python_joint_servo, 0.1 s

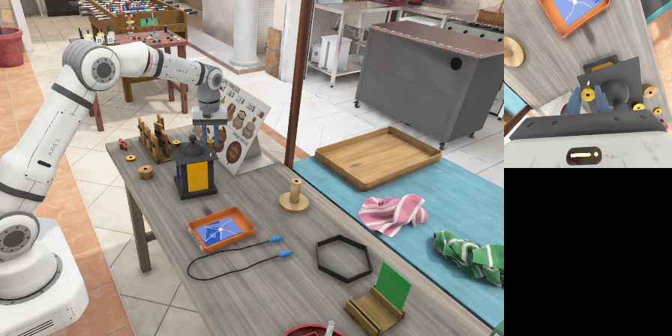R joints -13 37 76 -1 67 -46, 671 139 210, 0 -1 -100, -86 50 -1, 24. Torso joints 480. Camera 122 -787 810, 52 66 -55, 80 -60 4
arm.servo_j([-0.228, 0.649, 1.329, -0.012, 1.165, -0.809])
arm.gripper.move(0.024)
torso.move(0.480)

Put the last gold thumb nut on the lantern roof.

arm.servo_j([-0.228, 0.655, 1.337, -0.012, 1.152, -0.809])
arm.gripper.move(0.000)
